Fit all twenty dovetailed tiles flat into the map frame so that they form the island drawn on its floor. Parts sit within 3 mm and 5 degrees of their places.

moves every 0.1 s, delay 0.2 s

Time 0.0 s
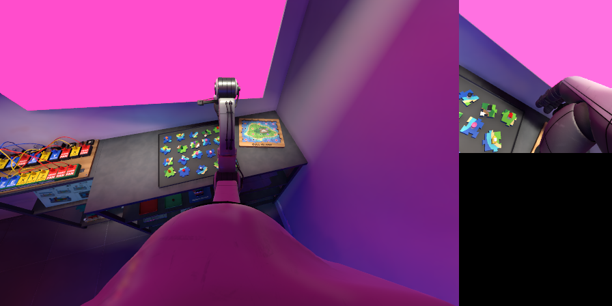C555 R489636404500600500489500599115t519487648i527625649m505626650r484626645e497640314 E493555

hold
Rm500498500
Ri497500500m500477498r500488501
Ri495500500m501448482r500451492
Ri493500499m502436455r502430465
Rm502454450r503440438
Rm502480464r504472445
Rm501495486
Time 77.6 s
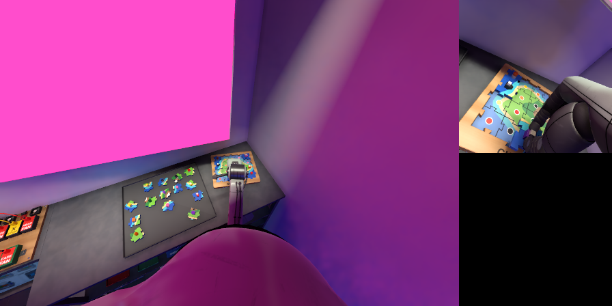C550 R510695378500600504499496600000t520542648i522569650m508554576r486552567e503666264 E509550

R527510513501498499500
R513519506
R504520502
R500516500
R499509500
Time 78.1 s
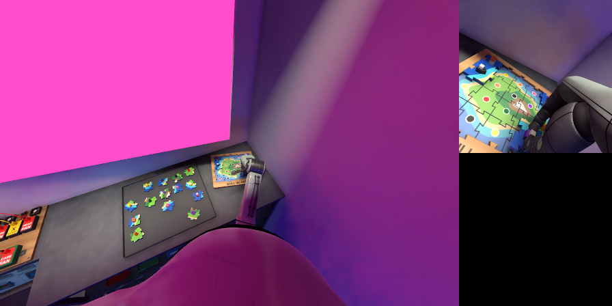C550 R523702384500600504495496600000t520542648i522569650m508554576r486552567e508664271 E509550

hold
hold
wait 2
R500500500500499500500
R500501500499498500500
R500502500
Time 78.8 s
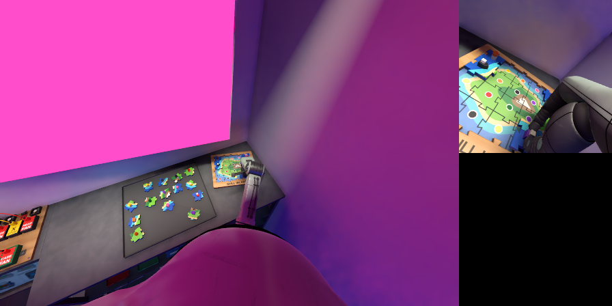C550 R523704384500600505495495600000t520542648i522569650m508554576r486552567e508664270 E509550

R500502500
R500504500
R500505500
R500504500
R500502500
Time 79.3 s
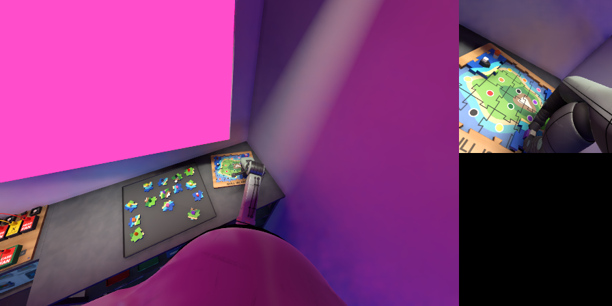C550 R523706384500600504494496600000t520542648i522569650m508554576r486552567e508664270 E509550

hold
hold
hold
R500502500t501505499i501495499
R500504500t499500500i500499500
Rt500499500i500501500
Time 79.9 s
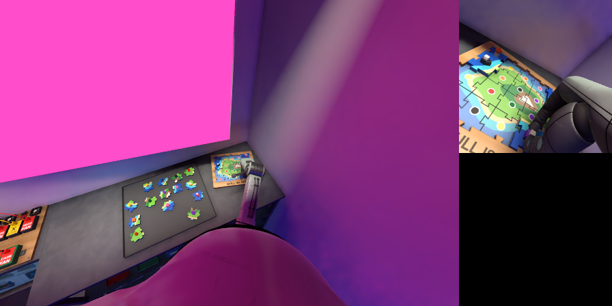C550 R523707384500600504494496600000t520542648i522569650m508554576r486552567e508664270 E509550

R500502500
Rt501499500i500501500
R500501499i500501500
R500500499t500495500i499506500m500500501r500500501
R500499500t500490500i498511500m500501504r500498505
R500494500t499486500i498512500m500498508r500499506
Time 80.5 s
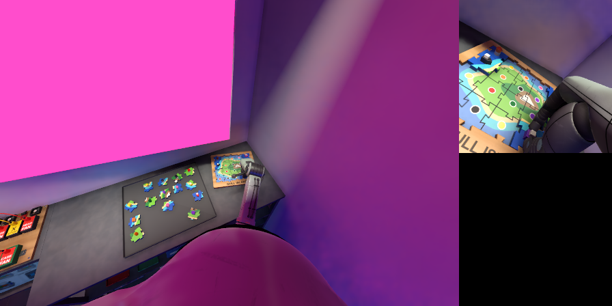C550 R523708384500600504494496600003t520541649i522571650m508554576r486552567e508664270 E509550

R499487500t500490500i499507500m500498510r500499506
R498479500t500497500i500502500m500499505r500499506
R494476498500501500500t500502500m500501504r500498505
R482484495500502500500m500500503r500498504
R468494490500503501500m500500503
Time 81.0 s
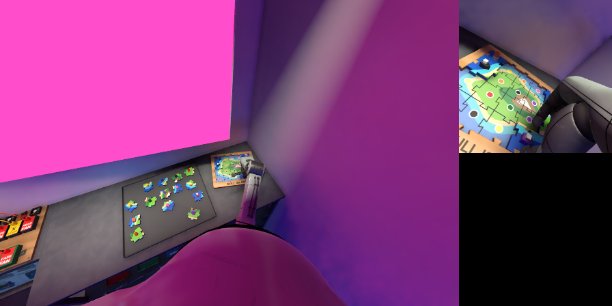C550 R522701384500600504494496600021t520528649i520583650m508553585r486550576e507664271 E509550

R453499486500504501500m500500502
R443500482500505502500m500500502r500500501
R439500481500506502500
R438500481499506502500
R438500481499506502500
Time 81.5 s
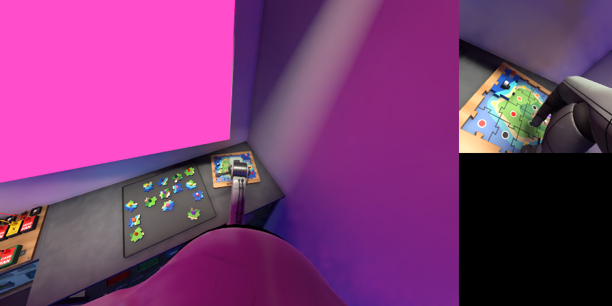C550 R499698377499600504502496600019t519530649i520583650m508553589r486548579e501666261 E509550

R438501480500506502500
R438501480500506502500
R438501481500506503500
R438501481500505503500
R438501481499505502500
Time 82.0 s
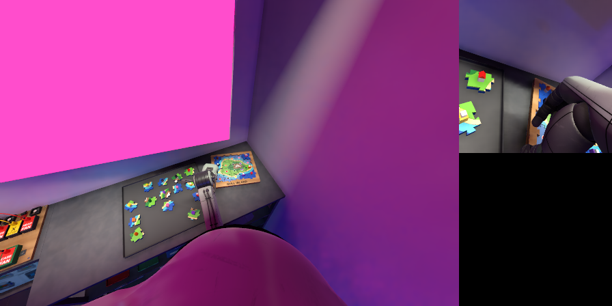C550 R467698368497600505513496599019t519530649i520583650m508552590r486548580e496667256 E509550

R438501481499506502500
R438503481500506503500
R437503481500506503500
R438502481500506502500
R438502481500506502500
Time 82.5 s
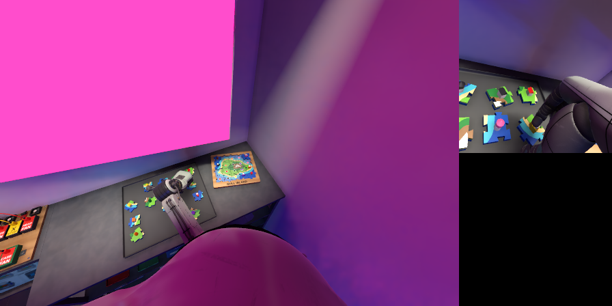C550 R432699357494600506525496597019t519530649i520583650m508552590r486548580e487665260 E509550

R438503480500505502500
R438503480500505502500
R438502480500506503500
R440501481500506503500
R442501482500505502500
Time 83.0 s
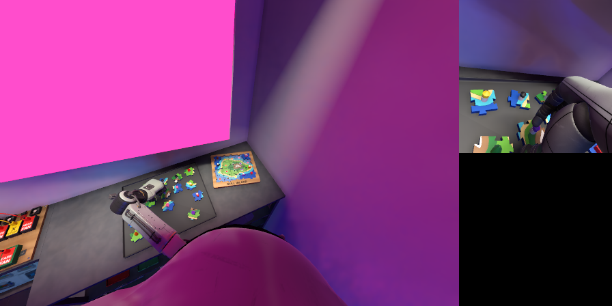C550 R394701346492599508537496593019t519530649i520583650m508552590r486548580e461657267 E509550

R450500485500504501500
R459500487500504502500
R474500491
R488500496
R497500499
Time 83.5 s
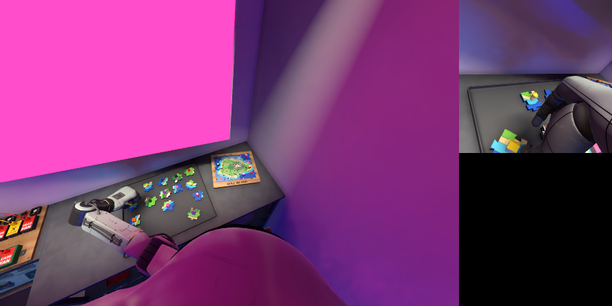C550 R366701337490599510546496589019t519530649i520583650m508552590r486548580e440644269 E509550

hold
hold
hold
R499508501500501500500t500503500i500497500
R499515501t500505500i500495500
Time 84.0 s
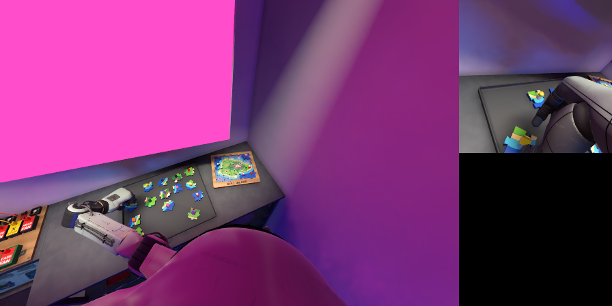C550 R364701337489599510546497589019t519530649i520583650m508552590r486548580e439643269 E509550

R500516501t500505500i500495500
R500513500t500505500i501495500
R501507500t500504500i501495500
R501502499t500504500i501495500
Rt500504500i500495500
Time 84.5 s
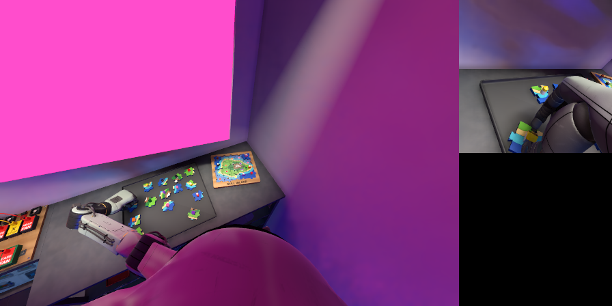C550 R364708337489599510547497588011t520535649i521578650m508552590r486548580e438642270 E509550

R500500500t500504500i500495500
Rt499505500i500495500
Rt500502499i501497499
Rt500507498i501493498m500500497r500500498
Rt502511496i502489496m500499496r500500496
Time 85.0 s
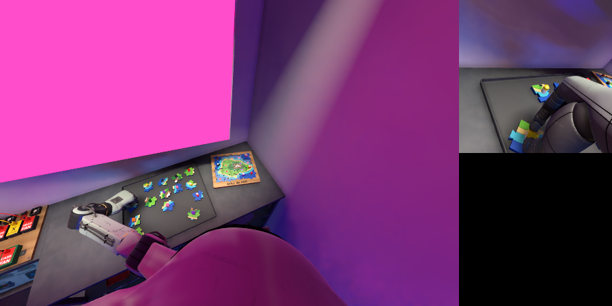C550 R364708337489599510547497588003t520540649i521572651m508552590r486548580e438642270 E509550

hold
Rt502512496i502488496m500500496r500500496
R500499500m500500496r500500497
R500497500m500500496r500500497
R500491500t501511497m500500496r500501497
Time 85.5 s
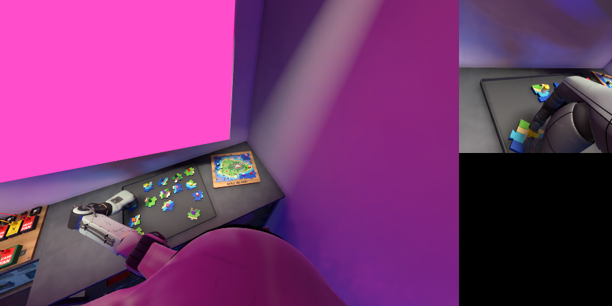C550 R364709337489599510547497588001t520541648i522570650m508552585r486549575e438642270 E509550

R500486500
R500480500m500500496r500501497
R501476500
R500478500m500501497r500501497
R500483500
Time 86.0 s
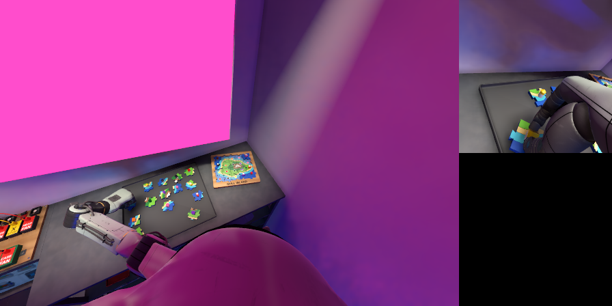C550 R364701337489599510547497588001t520541648i522570650m508552579r486550570e439643270 E509550

R500491500
Rm500501499r500501499
R500500500
hold
hold
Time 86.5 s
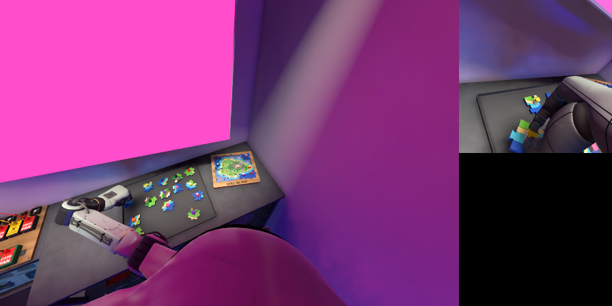C550 R364695337489599510547497588002t520541648i522570650m508554576r486551567e439643270 E509550

R503499501
R509499503500499500500
R522500507500497500500
R535500511500496500500
R548500515500495500500
R556500519500495500500
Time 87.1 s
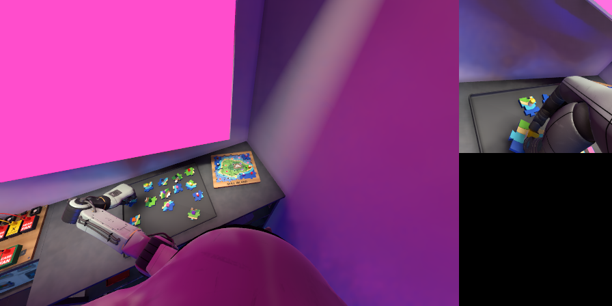C550 R373695340489599509543497590002t520541648i522570650m508554576r486551567e448649269 E509550

R560500520500494500500
R562500520500494500500
R563500520500494500500
R563500520500494499500
R562501520500494499500
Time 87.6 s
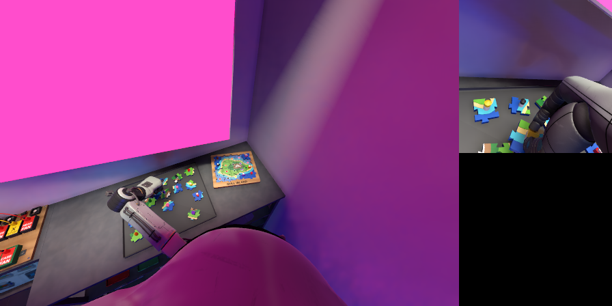C550 R406695350487599507532498595002t520541648i522570650m508554576r486551567e473662265 E509550

R562501520500494500500
R562500520500494500500
R562500520501494499500
R561500520501494499500
R560500519500494500500
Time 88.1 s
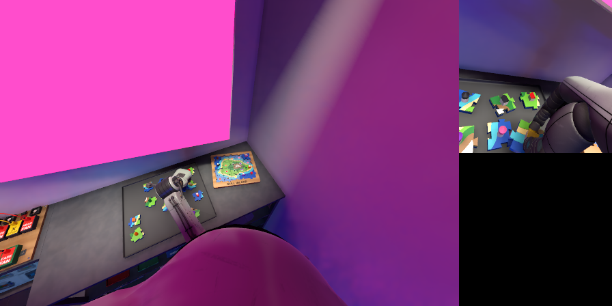C550 R437695360486599505521498598002t520541648i522570650m508554576r486551567e488666260 E509550

R559500519500495500500
R557500519501495499500t502512497
R557500519501494499500
R558500519500494499500
R560500520500495499500
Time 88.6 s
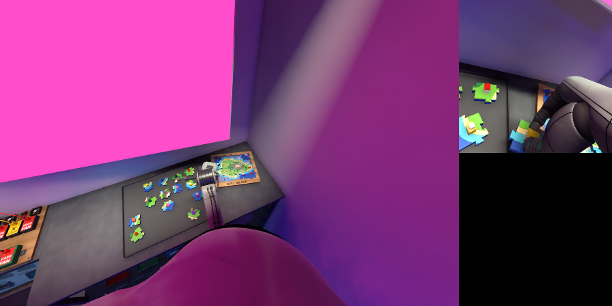C550 R474695371486599504508498600002t520541648i522570650m508554576r486551567e498667258 E509550

R561500520500494499500
R556500518500494500500
R548500515500496500500
R535506511500497499500
R520516506
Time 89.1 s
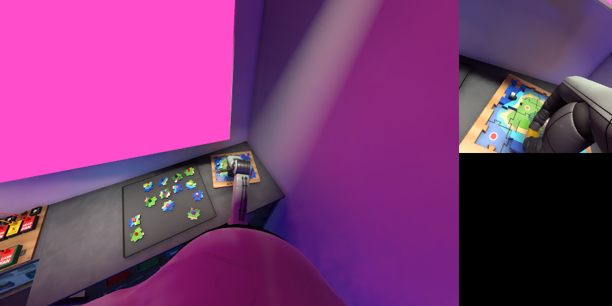C550 R503695380485599502498498600002t520541648i522570650m508554576r486551567e503665267 E509550

R508520502
R502517501501500499500
R500511500
hold
R500501500
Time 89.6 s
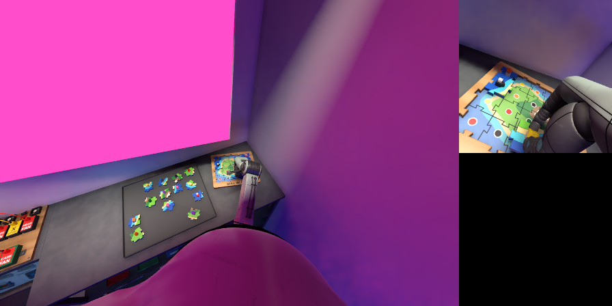C550 R511703383486599502496498600002t520541648i522570650m508554576r486551567e507664270 E509550

hold
hold
R499500500500499500500
R499501500499499500500
R500502500
R500503500
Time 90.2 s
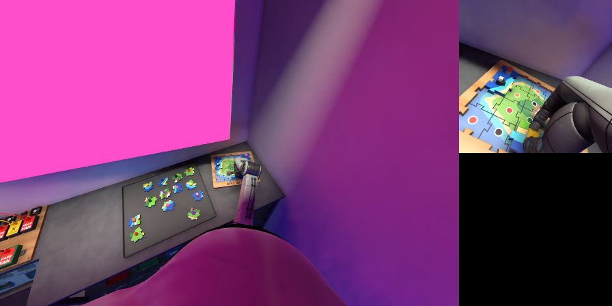C550 R511704383486599502495498600002t520541648i522570650m508554576r486551567e506664270 E509550

R500504500
R500505500
R500504500
R500503500
R500502500
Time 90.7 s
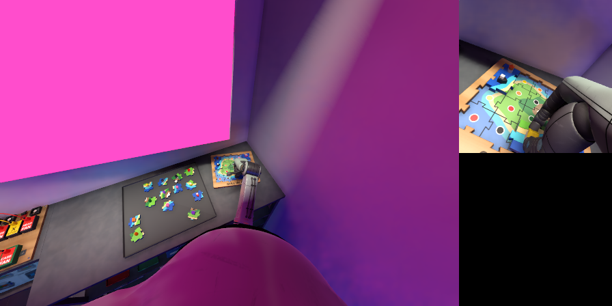C550 R511706383486599501495498600002t520541648i522570650m508554576r486551567e506664270 E509550

hold
hold
R500502500t502509498i501492498
R500503500t501503499i501497499
R500503500t500499500i500500499
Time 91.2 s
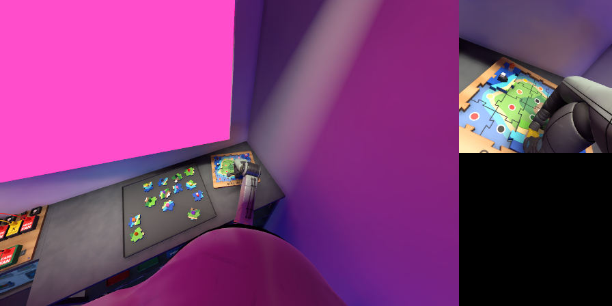C550 R511707383486599501495498600002t520541649i522570650m508554576r486551567e506664269 E509550

Ri500501500
Rt500499500
Ri500501500
Rt500497500i499503500
R500499499t500493500i499508500m500499503r500499503
R500494499t500491500i498513500m500497505r500497507
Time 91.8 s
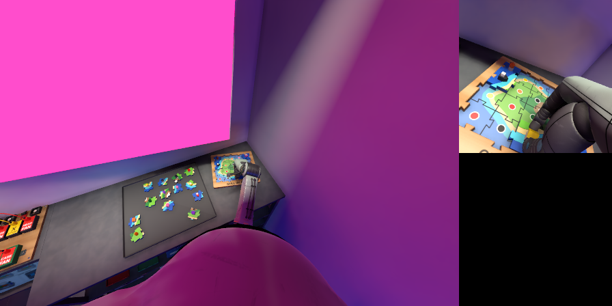C550 R511707383486599501495498600005t520539649i522572650m508554576r486551567e506664269 E509550

R500487500m500499509r500497508
R498480499i499504500r500498507
R494477494t500499500m499501507r500500505
R485485484500502499500i500498500m499500503r500500504
R474495474500505498500m500500503
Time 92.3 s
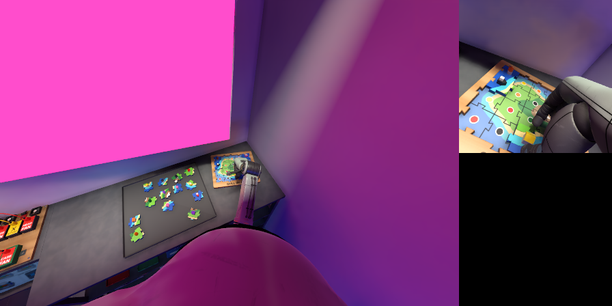C550 R510701382486599501495498600019t520530649i520584650m508552585r486548577e506664269 E509550

R462499463500507498500m500500502
R456500456501507497500
R457501457500507497500
R460502460500507498500
R463503464500506498500
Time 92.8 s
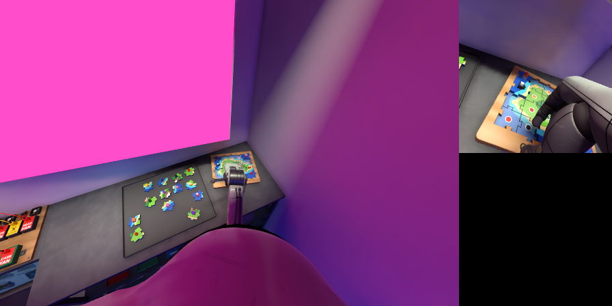C550 R492698364491600504506497600019t519530649i520583650m508552589r486548580e501668247 E509550

R466503467499506498500
R467503468499506498500
R468504469499505499500
R469503470499505499500
R469504470499505498500
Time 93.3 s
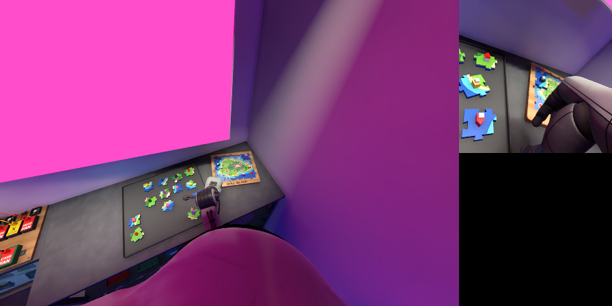C550 R474699347496600505518496598019t519530649i520583650m508552589r486548580e504667236 E509550

R469504470499505498500
R469504470499505499500
R474503474499504499500
R484502484498502499500
R493502494498501500500
